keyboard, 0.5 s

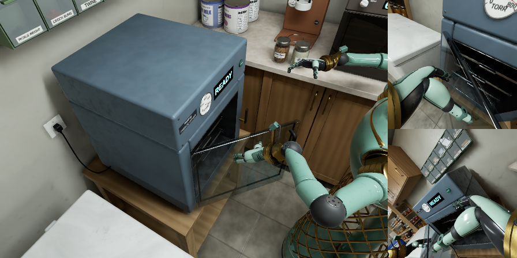R 381 636 861, -57 3 -82, -82 -1 57, 81, tips 13 -10 103, 18 89 104, 3 90 105. L 142 762 592, -5 63 77, 90 -31 31, 81, tips 12 10 103, 17 -90 104, 3 -89 105. Camera 1760, -5 73 68, 100 7 0

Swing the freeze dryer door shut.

R> f1 w3 L> a28 f3 w69 i1 e3 j4 index 0 1 0
